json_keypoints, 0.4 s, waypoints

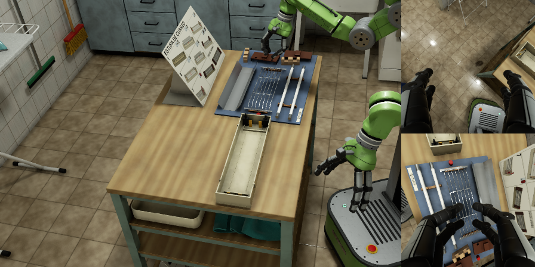R 399 -425 203, 35 1 -94, 69 -68 25, 16, tips 18 -16 146, 18 16 146, -18 16 147, -18 -16 147. L 504 400 274, 43 8 -90, 21 -98 2, 126, tips 18 74 147, 18 -74 147, -18 -74 147, -18 74 147. Base. Camera 973 1167 1246, -11 -75 -65, -97 23 -10
{"right": {"points": [357.3, -425.7, 315.2, 386.4, -412.7, 198.1, 411.3, -436.9, 207.1], "thumb": [18.4, -15.9, 146.4], "index": [18.4, 16.0, 146.4], "middle": [-18.4, 15.6, 146.6], "ring": [-18.4, -15.6, 146.6]}, "left": {"points": [452.6, 390.0, 381.6, 520.0, 328.3, 275.0, 488.9, 471.0, 272.8], "thumb": [18.4, 74.0, 146.6], "index": [18.4, -74.1, 146.5], "middle": [-18.4, -74.1, 146.5], "ring": [-18.4, 74.1, 146.5]}, "base": [0.0, 0.0, 0.000]}

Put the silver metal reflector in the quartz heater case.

{"right": {"points": [457.6, -457.7, 214.8, 469.3, -464.6, 94.2, 499.1, -482.7, 103.5], "index": [18.4, 15.5, 146.8], "middle": [-18.4, 16.3, 147.0], "ring": [-18.4, -16.3, 147.0]}, "left": {"points": [452.3, 389.1, 381.9, 519.7, 327.5, 275.2, 488.6, 470.2, 273.1]}, "base": [0.0, 0.1, 0.000]}
